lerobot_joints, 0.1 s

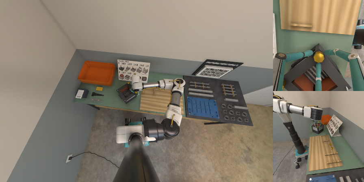R joints 77 32 -95 122 74 -86 -54, 448 -28 954, 0 0 -100, -82 58 0, 37, tips 0 -25 200, 22 12 200, -22 13 200. Torso joints 473. Base. Camera 36 -10 1974, 39 -2 -92, -7 -100 0
{"j1.pos": 76.6, "j2.pos": 32.3, "j3.pos": -94.8, "j4.pos": 122.2, "j5.pos": 73.8, "j6.pos": -86.1, "j7.pos": -53.8, "grip.pos": 21, "thumb_x.pos": 0.0, "thumb_y.pos": -25.0, "thumb_z.pos": 199.5, "index_x.pos": 21.9, "index_y.pos": 12.2, "index_z.pos": 199.9, "middle_x.pos": -21.7, "middle_y.pos": 12.7, "middle_z.pos": 199.9, "t1.pos": 472.9, "forward.pos": 0.0, "left.pos": 0.0, "turn_left.pos": 0.0}

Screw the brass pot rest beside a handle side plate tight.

{"j1.pos": 79.6, "j2.pos": 32.1, "j3.pos": -97.8, "j4.pos": 122.2, "j5.pos": 75.2, "j6.pos": -83.6, "j7.pos": -93.1, "grip.pos": 21, "thumb_x.pos": 0.0, "thumb_y.pos": -25.1, "thumb_z.pos": 199.5, "index_x.pos": 21.7, "index_y.pos": 12.1, "index_z.pos": 199.9, "middle_x.pos": -21.5, "middle_y.pos": 12.6, "middle_z.pos": 199.8, "t1.pos": 473.1, "forward.pos": 0.1, "left.pos": -0.2, "turn_left.pos": 0.0}
